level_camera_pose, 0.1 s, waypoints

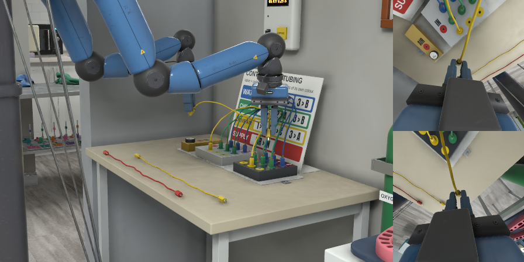R 198 289 1483, 2 100 9, 99 0 -17, 14. L -21 290 1864, 9 100 -3, -35 0 -94, 14. Base. Camera 466, 0 20 98, 100 -1 0
R549572621502600509599500483014 L495572716509600497465500406014 B500500500

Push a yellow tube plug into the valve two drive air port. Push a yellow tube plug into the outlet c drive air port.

R547572628507599515592500462000 L499571713517599497485500401000
